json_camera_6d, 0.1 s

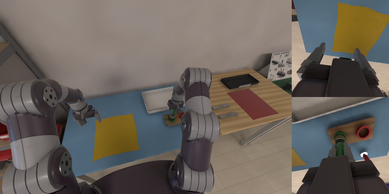R 201 111 866, 1 67 74, 98 -15 12, 24. L -331 149 705, 0 68 74, 97 -18 16, 94. Base. Camera 827, 0 -67 -74
{"right": {"position": [0.201, 0.111, 0.866], "rotation": [-0.193, -0.725, 0.661, 0.981, -0.147, 0.125], "gripper": 0.024}, "left": {"position": [-0.331, 0.149, 0.705], "rotation": [-0.240, -0.716, 0.656, 0.971, -0.177, 0.162], "gripper": 0.094}, "base": [0.000, 0.000, 0.000]}

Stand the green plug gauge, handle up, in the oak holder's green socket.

{"right": {"position": [0.201, 0.113, 0.869], "rotation": [-0.193, -0.725, 0.661, 0.981, -0.147, 0.125], "gripper": 0.000}, "left": {"position": [-0.331, 0.149, 0.704], "rotation": [-0.240, -0.716, 0.656, 0.971, -0.177, 0.161], "gripper": 0.094}, "base": [0.000, 0.000, 0.000]}
